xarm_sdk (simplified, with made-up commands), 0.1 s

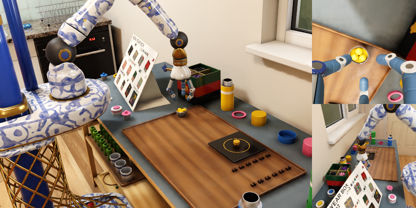R 519 -101 97, 0 0 -100, 98 -17 0, 51, tips 0 -34 147, 29 17 146, -29 17 146. Base. Camera -187 -1277 725, 40 81 -43, 88 -47 -8
arm.set_servo_cartesian([518.9, -101.3, 96.8, 179.9, 0.3, 80.0])
arm.set_gripper_position(308)
arm.move_thumb(0.0, -33.6, 146.6)
arm.move_index(29.2, 16.9, 146.3)
arm.move_middle(-29.3, 16.8, 146.5)
base.move(0.0, 0.0, 0.0)

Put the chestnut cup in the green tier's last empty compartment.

arm.set_servo_cartesian([510.0, -107.0, 78.5, 179.9, 0.3, 80.0])
arm.move_thumb(0.0, -34.1, 146.2)
arm.move_index(29.1, 16.8, 146.2)
arm.move_middle(-29.4, 16.8, 146.4)
